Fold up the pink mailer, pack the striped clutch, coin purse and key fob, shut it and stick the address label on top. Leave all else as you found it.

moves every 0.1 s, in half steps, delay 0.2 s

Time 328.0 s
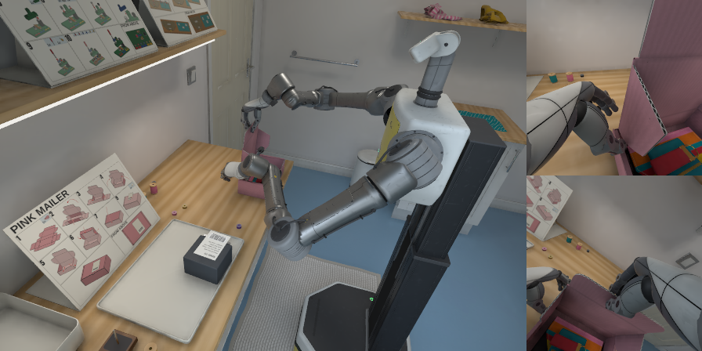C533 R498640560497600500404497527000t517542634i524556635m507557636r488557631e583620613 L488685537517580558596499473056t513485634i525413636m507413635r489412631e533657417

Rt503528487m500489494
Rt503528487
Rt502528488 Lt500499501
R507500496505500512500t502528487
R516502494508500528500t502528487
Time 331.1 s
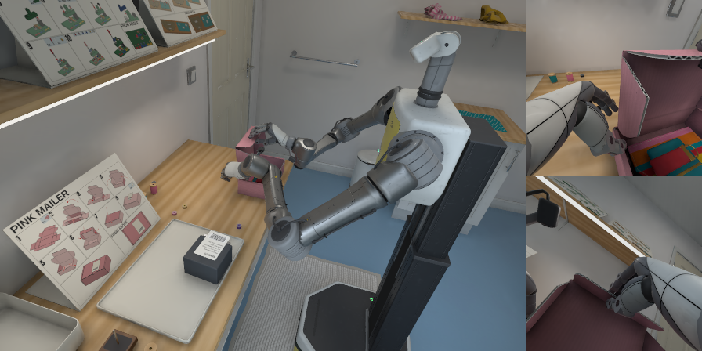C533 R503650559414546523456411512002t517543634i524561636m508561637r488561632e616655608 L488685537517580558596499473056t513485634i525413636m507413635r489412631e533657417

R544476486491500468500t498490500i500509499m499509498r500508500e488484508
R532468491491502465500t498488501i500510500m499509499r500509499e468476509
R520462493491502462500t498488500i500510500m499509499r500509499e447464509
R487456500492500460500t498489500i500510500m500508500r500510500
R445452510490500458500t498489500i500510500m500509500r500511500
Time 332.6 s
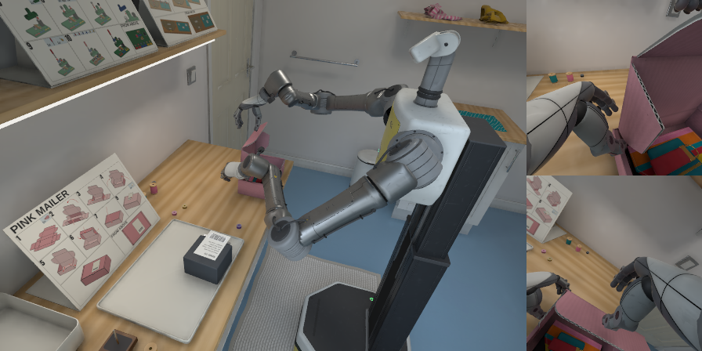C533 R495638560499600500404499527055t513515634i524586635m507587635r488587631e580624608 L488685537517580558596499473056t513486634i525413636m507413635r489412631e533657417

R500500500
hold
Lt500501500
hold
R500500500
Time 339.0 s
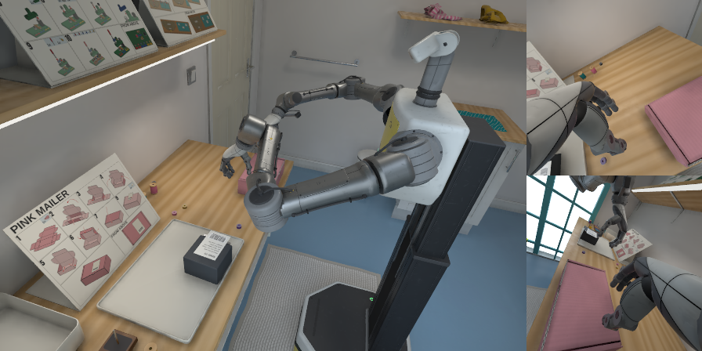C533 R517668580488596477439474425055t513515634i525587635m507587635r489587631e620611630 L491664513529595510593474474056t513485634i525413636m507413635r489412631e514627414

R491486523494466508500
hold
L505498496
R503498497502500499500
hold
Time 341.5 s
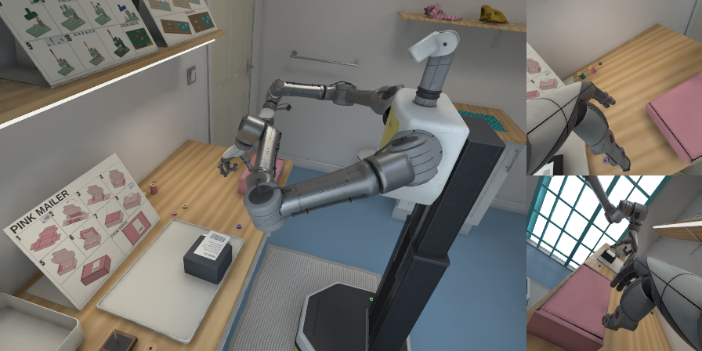C533 R515667589490594467472465411055t513515634i525587635m507587635r489587631e610618626 L490665511530595505592473471101t509508634i525392636m507390635r489457571e514626413

L490508448481548493500t502491500m500511500
L488508440487548490500t501491500i500504499m500511500
L488508434490550488500t502491500i500507499m500510500
L491504437490550488500t502490500i500510500m500510500
L490500440488550489500t502491500i500510500m500510500
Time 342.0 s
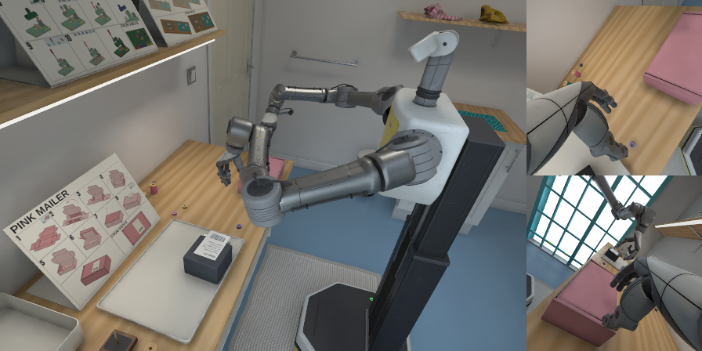C533 R519672591490594467472465410055t513515634i525587635m507587635r489587631e613620626 L487668496529592473570460440072t511493634i525402636m507407635r489457571e512618408

L490500440487550490500t502491500i500510500m500511500
L492498438485550492500t501491500i500510500m500511500e495470488
L492498436483550493500t501491500i500511500m500510500
L492500436483550493500t502490500i500511500m500505500
L493502437483552496500t500499500i500502500
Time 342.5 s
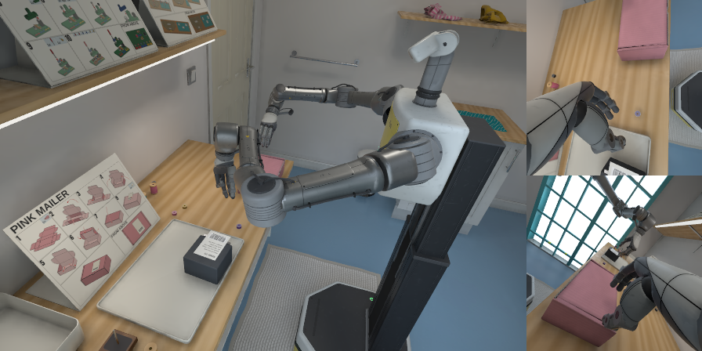C533 R519672591490594467472465410055t513515634i525587635m507587635r489587631e613620626 L484668479519584450531446421041t514478634i526418636m507424635r489457571e512612401

L493508437483552499500t501490498i499506499m500507498r500500498
L495518436483550499500t500499500i500503500m500502500r501500500
L495530433483550502500t500499500i500502500
L495544433484550503500t500491498i500505499m500503499r500499499
L497542447486540502500t500499500i500501500m500499500r500500501
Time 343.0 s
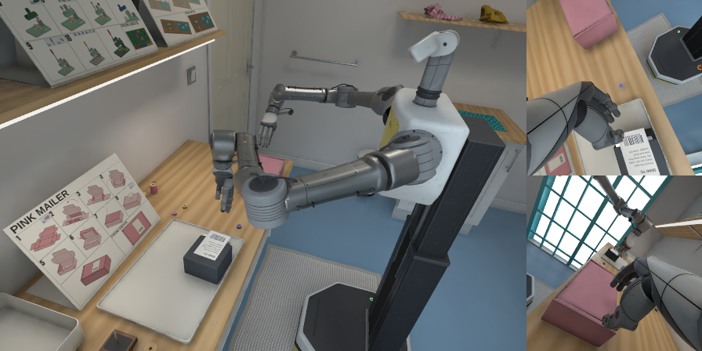C533 R519672591490594467472465410055t513515634i525587635m507587635r489587631e613620626 L481671461492575434491434426023t515469634i525428635m507431635r489457571e513608396

L501522473493520501500t500496499i500503499m500501499r499500500
L502504493498506501500t499505501i500498500m500497501r500500501
hold
hold
Li500500501
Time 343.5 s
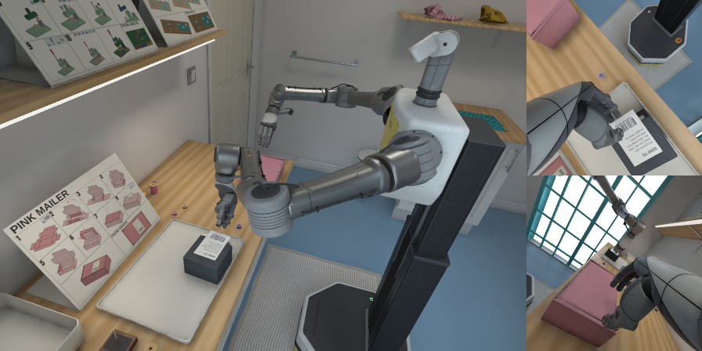C533 R519672591490594467472465410055t513515634i525587635m507587635r489587631e613620626 L479678452475569433476428435021t516467633i525430635m507430635r489457571e515610391

hold
R502494496 L503498497
hold
hold
hold
L502526496
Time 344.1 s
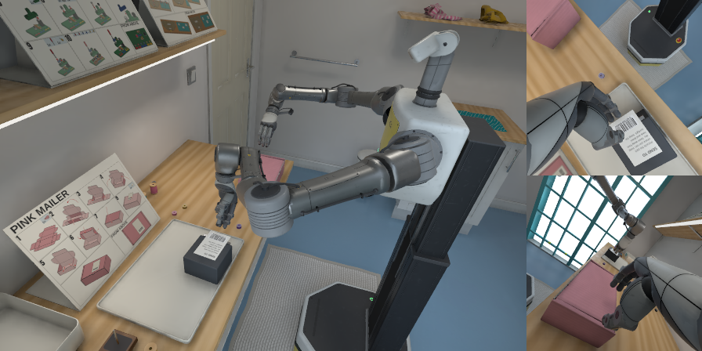C533 R519672591490594467472465410055t513515634i525587635m507587635r489587631e613620626 L479677452475569433476428435024t515470634i525429636m507430635r489456571e515609391

L499550493
L499544490
L498526486
L493510474
L491502465
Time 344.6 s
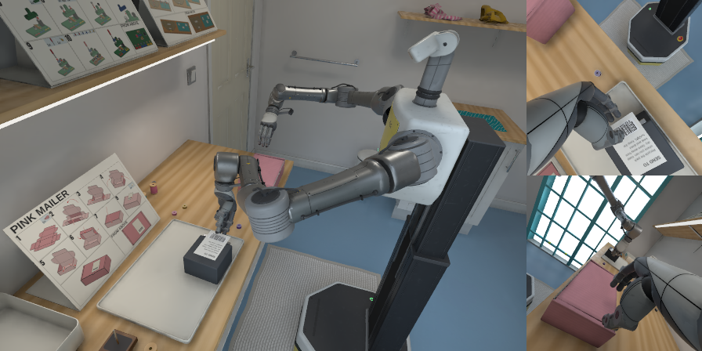C533 R519672591490594467472465410055t513515634i525587635m507587635r489587631e613620626 L479686451475569432476428435024t515470634i525429636m507430635r489456571e515614391

L495500475
hold
hold
hold
hold
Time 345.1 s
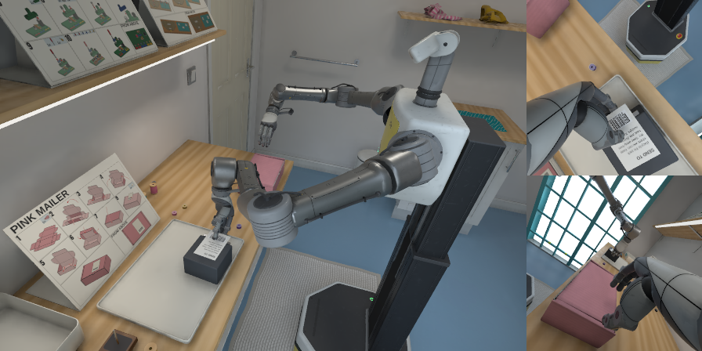C533 R519672591490594467472465410055t513515634i525587635m507587635r489587631e613620626 L477687446475570433476428435024t515470634i525429636m507430635r489456571e517614388

L503496500t500499500i500503499m500501500
L504496502t501496500i500506499m500505500
L504498505i500505500
L504498505t501496500i500504500m500505500
L504496505t500497500i500504500m500505500
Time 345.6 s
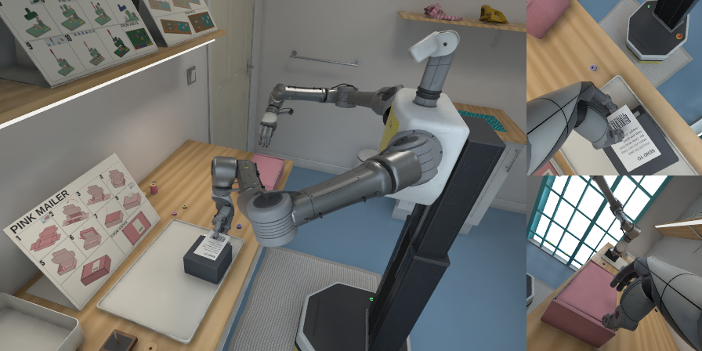C533 R519672591490594467472465410055t513515634i525587635m507587635r489587631e613620626 L477686447475569433476428435018t516467634i525434635m507432635r489456571e517614388

L504496505t500497500i500505500m500505500
L504498505t500497500m500505500
L504498505t500497500i500505500m500505500
Lt500497500i500505500m500505500
Lt501497501i500505500m500504500
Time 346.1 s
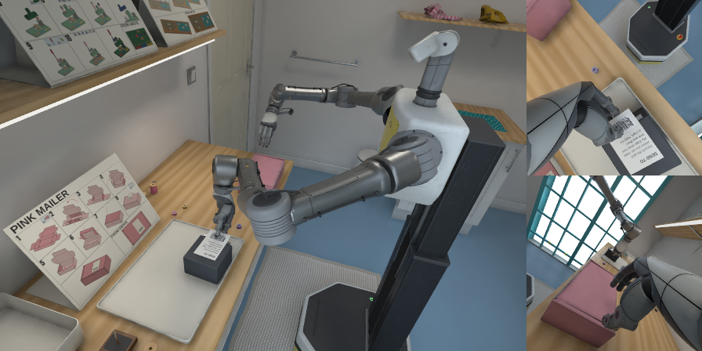C533 R519672591490594467472465410055t513515634i525587635m507587635r489587631e613620626 L478686449475569433476428435006t516463634i525440635m507440635r489456571e516614389

Lt501497501
Lt500499500i500501500
Lt501494497i499503498m500503498r500500499
Lt501489495i498506497m500505497r500500497
L502496496t501486495m499506497
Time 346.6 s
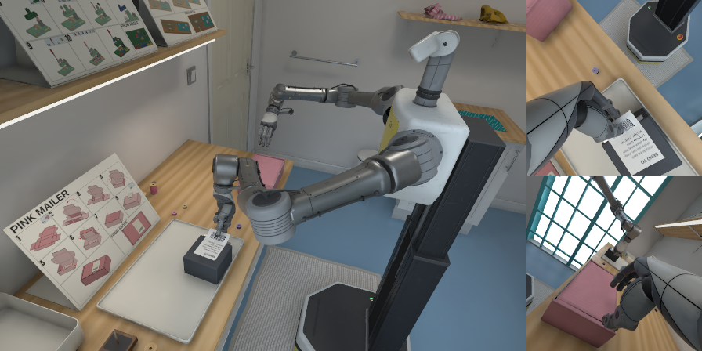C533 R519672591490594467472465410055t513515634i525587635m507587635r489587631e613620626 L478686449475569433476428435000t517461635i526444636m507444636r489456571e516614390

L501476492t501487495i499505498r500500497
L497456484t501487496r500500497
L495448478t501488496r500500497
L493448474t500489496i499505498r500500497
L491452468t500489496m500505497r500499497
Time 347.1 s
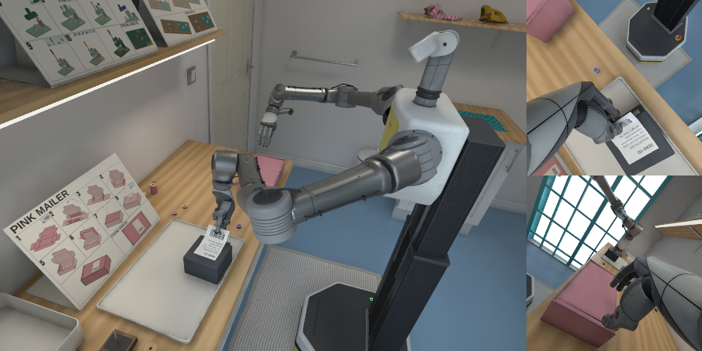C533 R519672591490594467472465410055t513515634i525587635m507587635r489587631e613620626 L477680447475569433476428435000t517458633i525446635m506446635r489456566e516611388

L491454468t500489496r500499497e503466482
L491452474t500489496r500499497
L492448478t500489496
L497446484t500489496r500499498
L499448490t500489496
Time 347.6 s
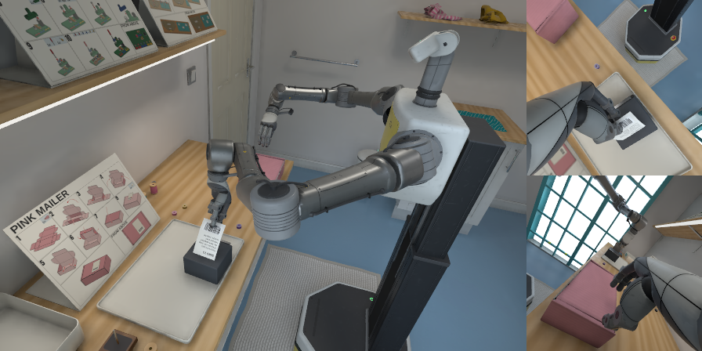C533 R519672591490594467472465410055t513515634i525587635m507587635r489587631e613620626 L475667440475570433476428435000t517458633i525446635m507446634r489455562e517602382

L502468496t500489496r499499499
L502488499t500489496
Lt500489496r500499500
Lt500489496
L504498505500502500500t500489496
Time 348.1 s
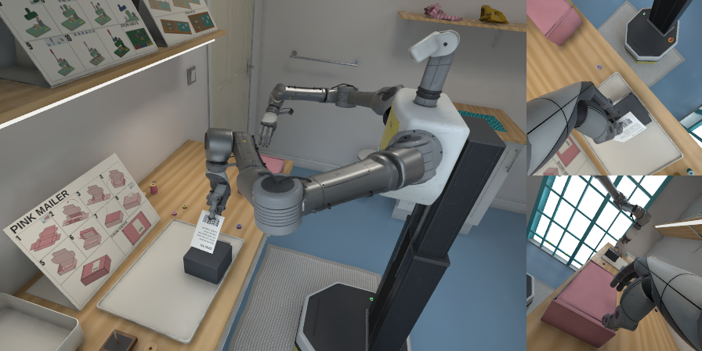C533 R519672591490594467472465410055t513515634i525587635m507587635r489587631e613620626 L474658438475570433476428435000t517458633i525446635m507446634r489454560e518597380

L518498540500514500500t499488496
L534498579500528500500t499488496
L541496599500536500500t499489496
L541496602500536500500t499489496
L541498599502534499500t499488496
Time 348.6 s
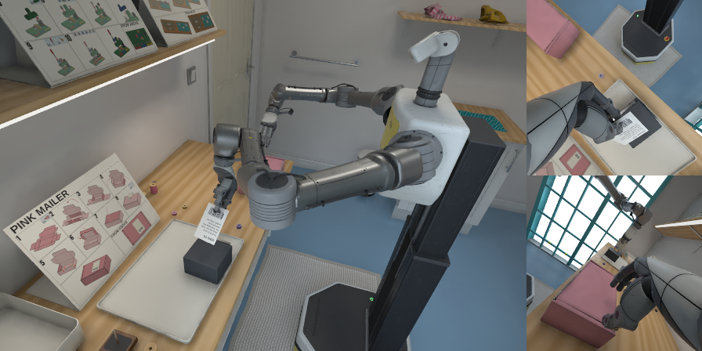C533 R519672591490594467472466410055t513515634i525587635m507587635r489587631e613620626 L478658450466569437467428439000t517458634i525446635m507446634r489453560e515598385

L541498597502534499500t499488496m500504498
L540498595502536499500t499488496e481502577
L540498595502536499500t499489496
L540498595502534499500t499489496
L540500595502534499500t499489496
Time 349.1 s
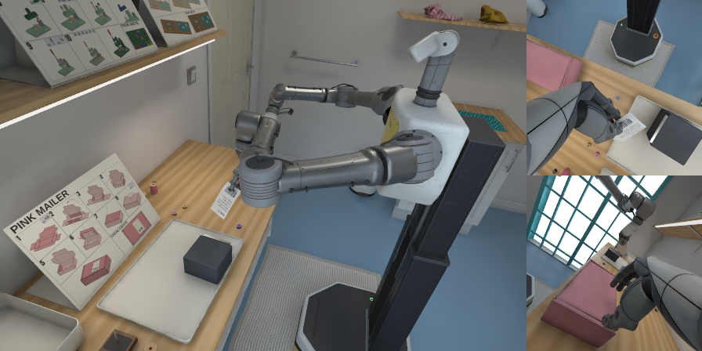C533 R519672591490594467473465410055t513515634i525587635m507587635r489587631e613620626 L488658478447570452448429454000t517458634i525446635m507446635r489453560e509600405

L540498595503536500500t499489496
L538498596503536500500t499489496
L537498595502536499500t499489496
L538498594502536499500t499489496
L538498594502536499500t499489496
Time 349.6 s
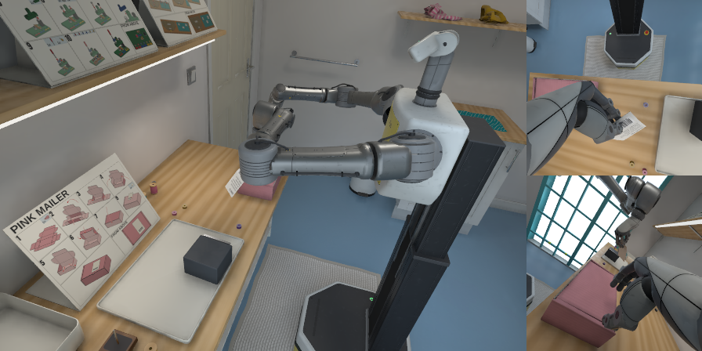C533 R519672591490594467472465410055t513515634i525587635m507587635r489587631e613620626 L498658507435571472435429473000t517458634i525446635m507446635r489453560e507601428

L537498595502536499500t499488496
L537498595503534500500t499488496
L538500594503534500500t499489496
L538500594502536499500t499489496
L536500593502536499500t499489496
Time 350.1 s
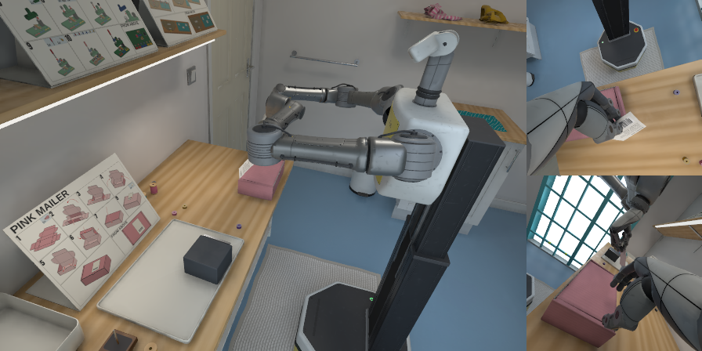C533 R519672591490594467472465410055t513515634i525587635m507587635r489587631e613620626 L508658534430571495429430496000t517458634i525446635m507446635r489453560e511601452

L536500593503536500500t499488496
L533506588501534502500t499488496
L522524553501522502500t499489496
L507542515t498489496
L499544496t498489496
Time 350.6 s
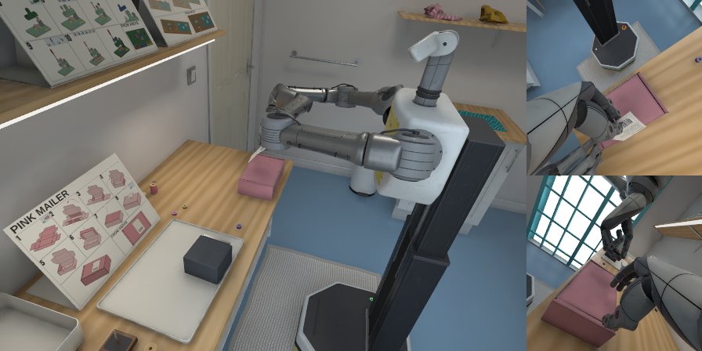C533 R519672591490594467473465410055t513515634i525587635m507587635r489587631e613620626 L517660561433572517431431519000t517458634i525446635m507446635r489453560e521600474

R498498489 L501538492t498488496
R491504462 L516536491502500499500t498488496
R482510433e478512490 L529540491t498488496
R478510419 L531540490t498488496
R477510415 L526538488t498489496
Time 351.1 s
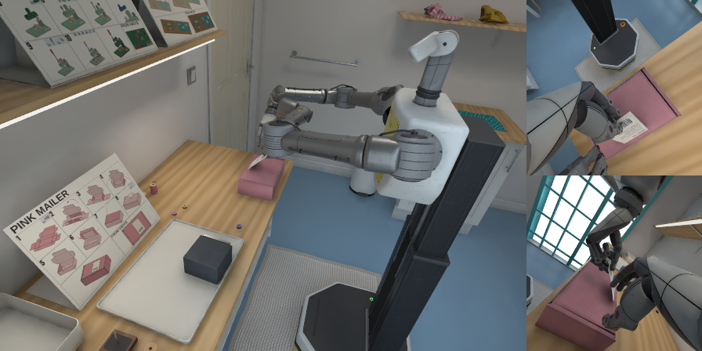C533 R517673586490594467473465410055t513515634i525587635m507587635r489587631e612621626 L519672561433572518430431519000t517458634i525446635m507446635r489453560e523607475

R480514412 L523538490t498489496
R485516415 L518534493t498488496
R489518414e474518482 L512520495t498488496
R492518420 Lt498488496
R497520450 Lt498489496
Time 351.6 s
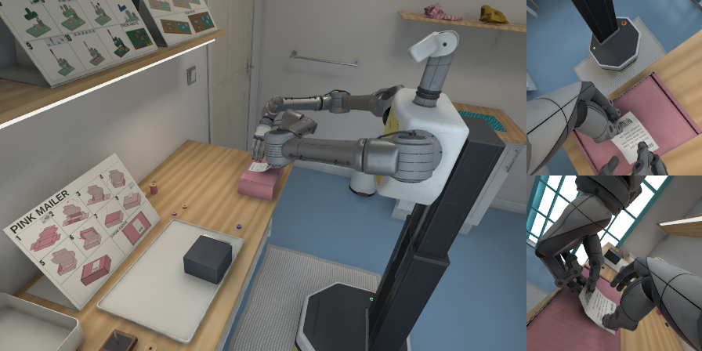C533 R511678563490594467472466410055t513515634i525587635m507587635r489587631e605626622 L525682559433572518431431519000t517458634i525446635m507446635r489453560e525614475

R504524480 L500498497t498489496
R506522498 Lt498488496
R503518500t500499500 Lt498489496
R502516496 Lt498489495
Rt499496500 Lt498489495
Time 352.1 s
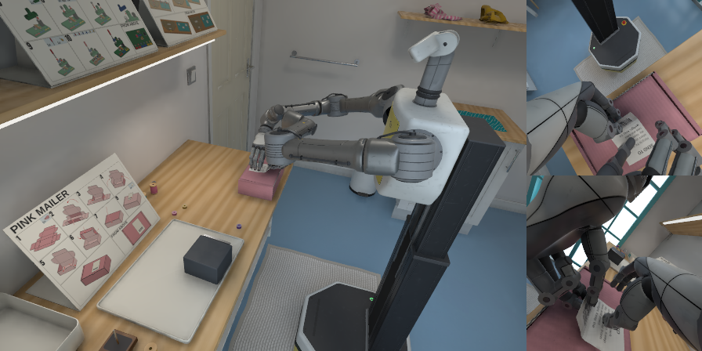C533 R511683555490594467472466410053t513518634i525587635m507587635r489587631e602630619 L525683559433572518430431519000t517458634i526445635m507445635r489453560e525614475

Rt499494500 Lt498489496
Lt498488496m499506497
Rt499493501 Lt498491497i499505499m499505498
Rt499492501 Lt499497499i500502499m500502499
L502494499t500501500i500500499m500500499
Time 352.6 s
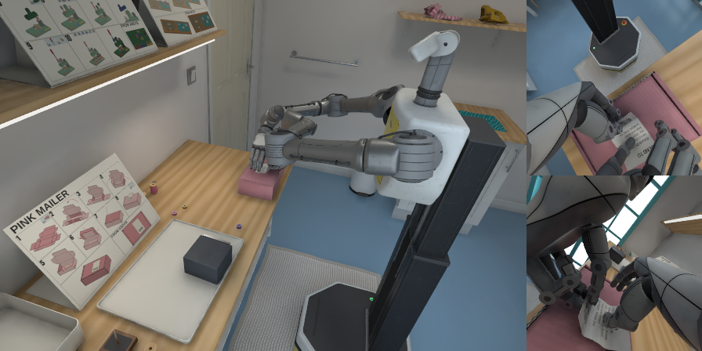C533 R511683555490594468472467410052t513518633i525587635m507587635r489587631e602630619 L525683559433572518430431519000t517457633i526445635m507445635r489453560e525615475

Rt498491501 L500492497i500500499m500500499
Rt498490501 L500492497t500501500i499499500m500500499
L499492498t500502500m500500499
R502510499498500501500t498489501 L499492498t499503499i499498499m500498499
R502510499 L499492498t499507500i500492499m500493499r500501503
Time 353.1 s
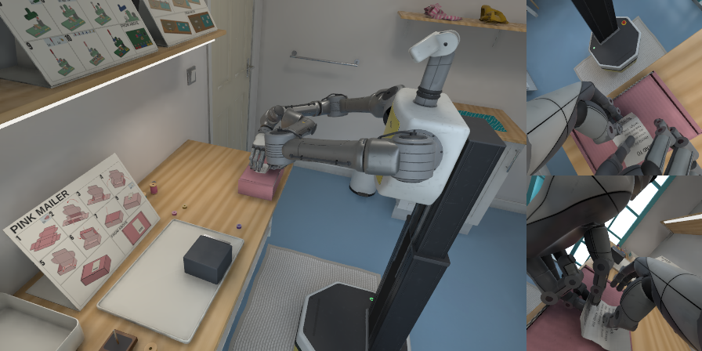C533 R511683554490594468472467410053t513518634i525587635m507587635r489587631e602630619 L524682559433572518430431519001t517459633i526441636m508442636r489453560e525614475

Rt498489501 L499492498t498511501i500487500m500486499r500503506
Rt498488500 L499494498i500487499m499487499r500503507
Rt498487500 L499496498t499505501i499491499m498491499r500502507
L503496497t500501500i499495499m499500500
Rt498487500 L507496496t500499500i499499500m500504501r500500503
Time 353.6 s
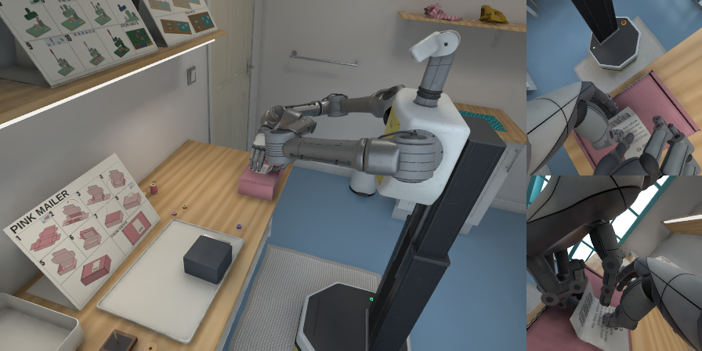C533 R511683554490594468472467410053t513517634i525587635m507587635r489587631e602630619 L523681559433572518431431519027t515470634i526427635m507426635r489456567e525614475

Rt498486500 L515498495i500501500
L520498493i501504501m500504500
L529498491i501505501m500504499
Rt498485500 L536496487m500504497e500496503
L546492486
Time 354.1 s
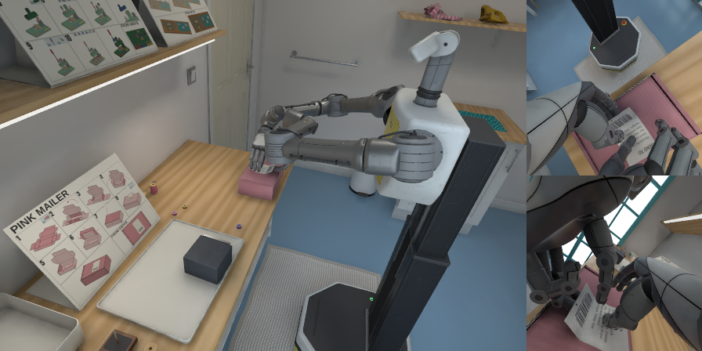C533 R511683554490594468472467410054t513517634i525587635m507587635r489587631e602630619 L526681559433572518431430519027t515470634i526426635m507427638r489457571e525614475

Rt498486500 L552486484
L556466473m500503497
L551446461m500502498
L520442443m500499501
L494442429m500498501
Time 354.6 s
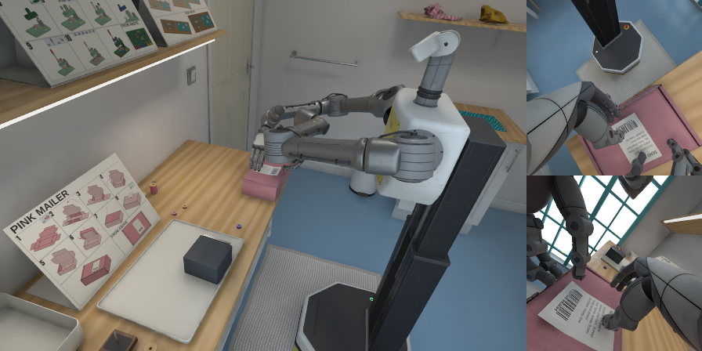C533 R511683554490594469472467410056t513515634i525587635m507587635r489587631e602630619 L538676554433572519431430519023t515470634i526429636m507431634r489457571e524612474

Rt498487499 L483442422
L481444426
L489464454
L496488483
hold
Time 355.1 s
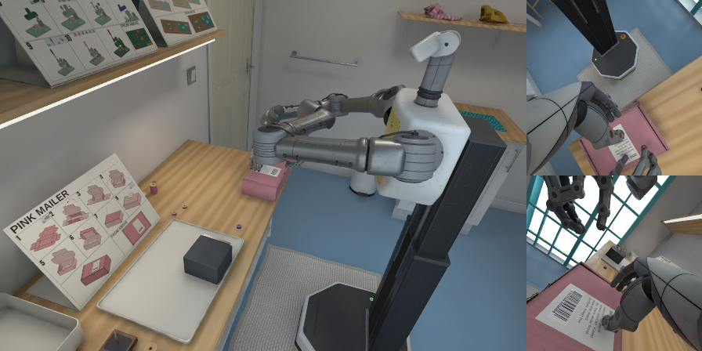C533 R511683554490594469472467410057t513514634i525587635m507587635r489587631e602630619 L537661536433572519431430519024t515469634i526429636m507430635r489457571e515605459

Rt498489500
hold
Rt498489500
L497498497
Rt498490500
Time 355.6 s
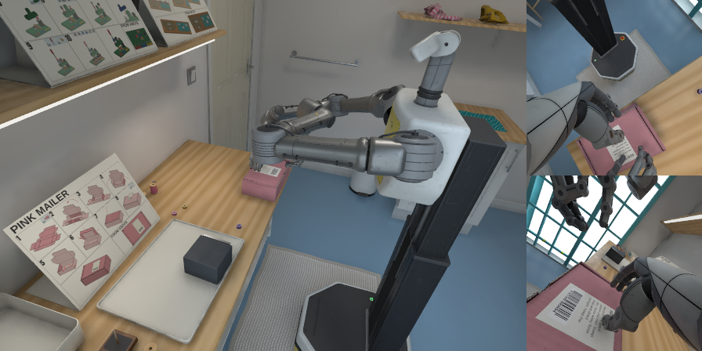C533 R511683554490594468472467410056t513514634i525587635m507587635r489587631e602630619 L536661535433572518431431519024t515469634i526429636m507430635r489457571e514604458

L499500498
hold
Rt498490501
Rt498491501
R510500497 L493496485t499503500i500497500m500496500
R522482492497502500500 L475492461t499507500i500493500m500493500
R541476486497504500500 L463490445t498509500i500491500m500490500
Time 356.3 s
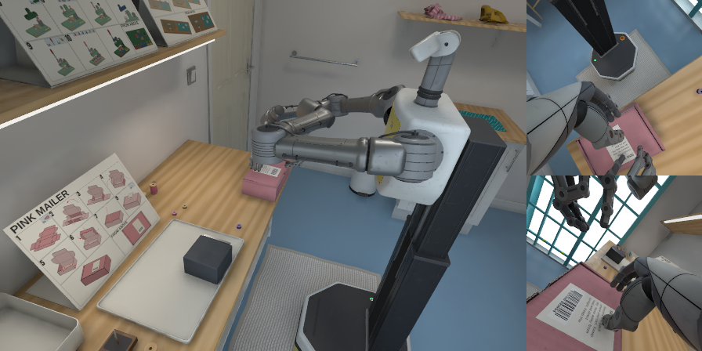C533 R511683554490594469472467410056t513515634i525587635m507587635r489587631e602630619 L536661535433572518431431519024t515469634i526429636m507430635r489457571e514604458

R561482479498504501500t500503500 L463488439t498510500i500490500m500490500
R573492474498506501500t501507500e554484522 L462488440t498511500i500489500m500489500
R574498476498506501500t501507499 L456490448t498511500i500489500m500489500
R557508483499504498500t501505499 L448494458t498511500i500489500m500489500
R528526489499502498500 L440496462t498511499i500489499m500490500
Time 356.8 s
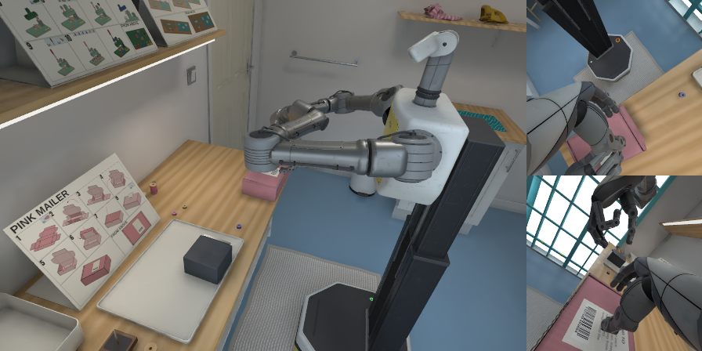C533 R523679551488594468469466411061t512510635i525587635m507587635r489587631e613626624 L526659522433572519430431519050t513482634i526416636m507416635r489457571e509601442

R496528498t500501500 L437496464t498511499i500490499m500490500
R470514508 L439496463t498511500i500490500m500489500
R454502514 L454496471t498511500i500489500m500489500
R448500516 L480498486t498510499i500490500m500489500
R448500516t499496501 L497498497
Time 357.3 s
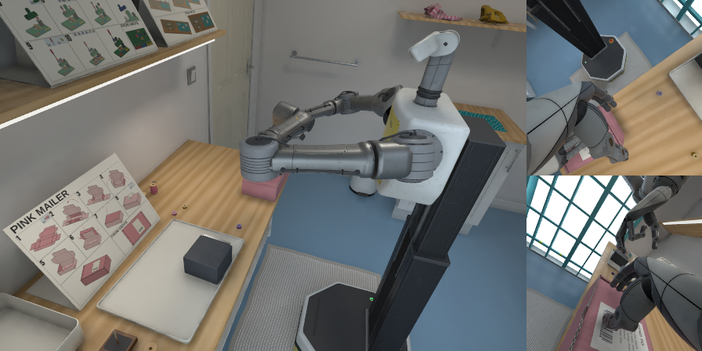C533 R527684549488594468467465412053t513517634i525587635m507587635r489587631e616627624 L510657512433572518430431519086t510500634i526398635m507398635r489457571e507599428

R449502517t499495501
R449502517t499494501e456506483
R446502517t499492500e452506481
R457504511t499491500e463508482
R480504504t498491500
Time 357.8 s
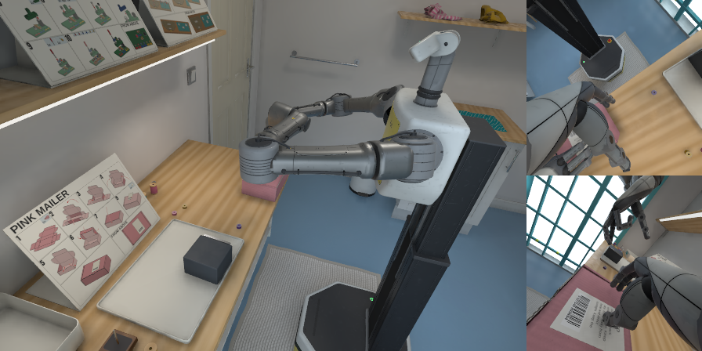C533 R513683554488594468467466412051t513519634i525587635m507587635r489587631e606629620 L508657511433572518431431519104t509510633i526388635m507387635r489457571e507598426

R496504501t498490501
hold
Rt498489501
hold
Rt498488500
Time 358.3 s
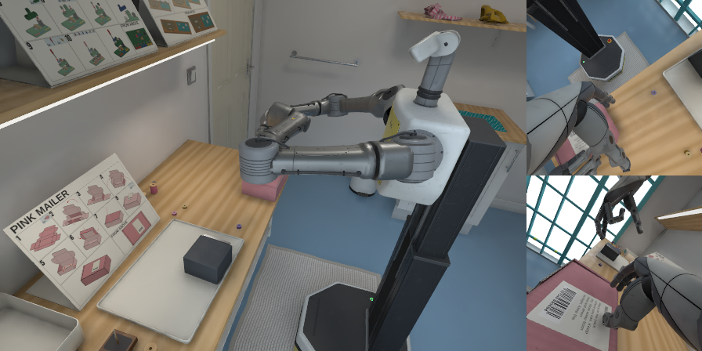C533 R508683556488594468466466412052t513518634i525587635m507587635r489587631e602630619 L508657510433572518431431519104t509510633i526388635m507387635r489457571e507598426

Rt498488500
Rt498487500
Rt498487500
Rt498486500
hold
R501500504t497484499i500501500m500501500r500502500
R507470518t497479498i500505500m500504500r500505500
R517440533t497477497i500508500m500508500r500508500
R532432549t499493499i500510500m500510500r500510500
R545444564t500501501i500511500m500511500r500511500
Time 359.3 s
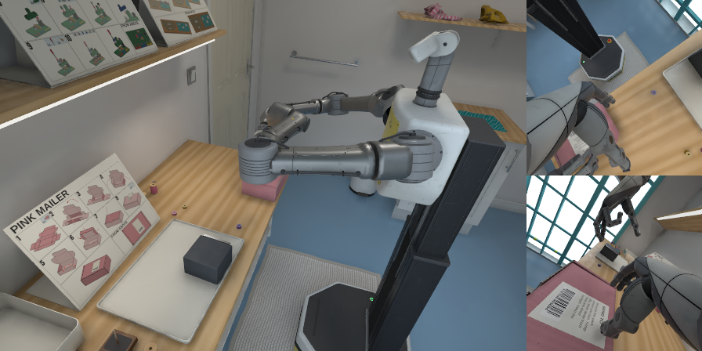C533 R508679559488594468466466412073t510501633i525590635m507590635r489590631e603628620 L507657511433572518430431519104t509510633i526388635m507387635r489457571e507599426

R550452573t500502502i500511500m500511500r500511500e546464526 L503498497
R550456573t499496501i500510500m500511500r500510500e545458525
R547456573t499493500i500510499m500510500r500508500
R548456575t499494499r500507500
R550454573
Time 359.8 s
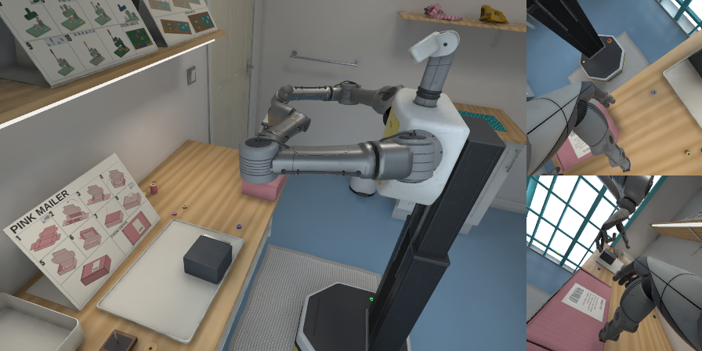C533 R520665577487594468467466412097t509494634i525608636m507608635r489608631e616617628 L508657511433572518431431519104t509510633i526388635m507387635r489457571e507599426

R546458569
R528474542
R510490512
hold
hold
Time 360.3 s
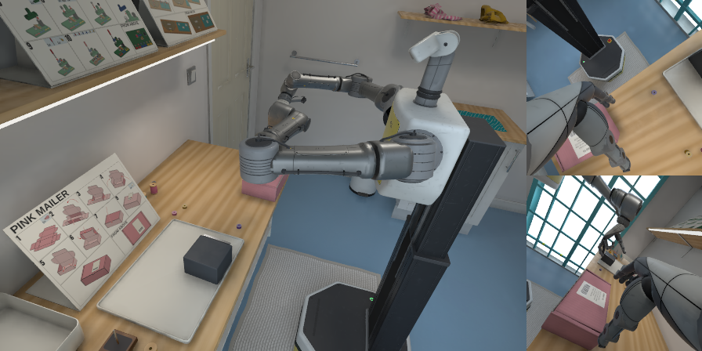C533 R530656593487594468467465412104t509490633i525612635m507612635r489613631e628608631 L508657511433572518431431519104t509510633i526388635m507387635r489457571e507599426

hold
hold
hold
hold
hold
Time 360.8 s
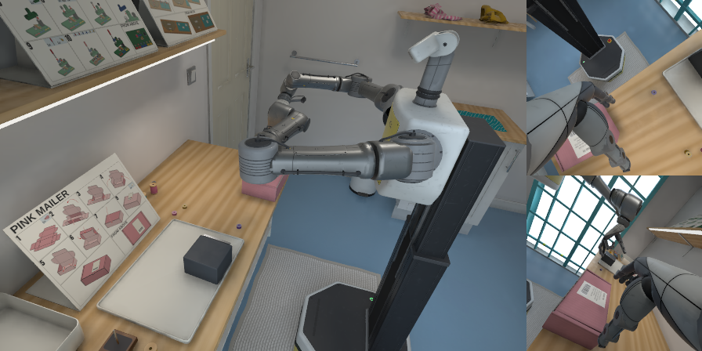C533 R530656593488594468467466412104t509490633i525612635m507612635r489613631e628608631 L508657511433572518430431519104t509510633i526388635m507387635r489457571e507599426

hold
hold
hold
hold
hold
